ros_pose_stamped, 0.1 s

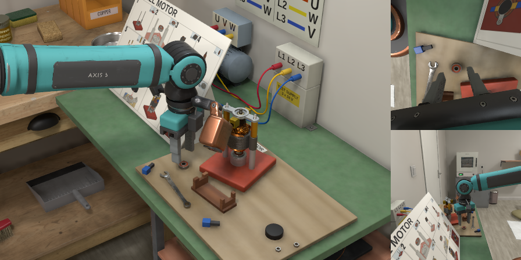R 581 36 56, 0 -1 -100, 83 56 0, 45. Camera 175 -961 853, 33 76 -56, 92 -40 0
pose: {position: {x: 0.5812, y: 0.0357, z: 0.0561}, orientation: {x: 0.468, y: 0.884, z: -0.002, w: 0.001}}
gripper: {position: 0.0451}

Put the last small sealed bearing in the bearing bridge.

pose: {position: {x: 0.5821, y: 0.0357, z: 0.0410}, orientation: {x: 0.468, y: 0.884, z: -0.002, w: 0.001}}
